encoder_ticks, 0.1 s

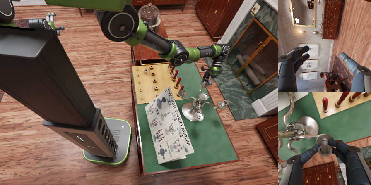R joints 61 43 40 -36 -104 -64, 307 -760 1019, -3 2 -100, 100 1 -3, 20, tips 0 -19 144, 12 17 146, -12 18 146. L joints 14 -19 140 0 -81 0, 501 325 1233, 95 24 -18, -17 -4 -98, 80, tips 0 49 146, 12 -48 147, -12 -48 147. Torso joints 824. Base. Camera -347 -345 1817, 53 5 -85, 12 -99 2
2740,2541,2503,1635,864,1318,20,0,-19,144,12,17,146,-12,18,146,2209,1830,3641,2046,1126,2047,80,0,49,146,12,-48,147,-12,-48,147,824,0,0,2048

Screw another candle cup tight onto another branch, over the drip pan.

2737,2522,2540,1621,877,1273,6,0,-18,143,12,16,145,-12,16,146,2210,1829,3641,2047,1126,2047,80,0,49,146,12,-48,146,-12,-48,146,824,0,0,2048
